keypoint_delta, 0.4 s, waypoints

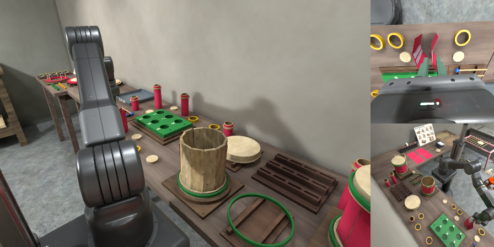R -384 417 1039, 0 100 0, -70 0 72, 19. Base. Camera 1401, -1 44 90, 100 2 0

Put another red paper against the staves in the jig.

R500508500487500514514500487 B500500500
